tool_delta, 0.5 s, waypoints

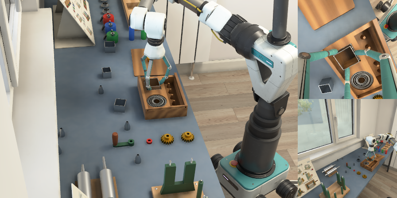R 56 1228 1562, 0 100 1, 63 1 -77, 59, tips 0 -39 199, 27 16 199, -33 19 199. Base. Camera 1287, 2 64 76, 100 -3 0

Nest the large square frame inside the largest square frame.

R500500501500500500509t500500500i503502500m492504501 B500500500
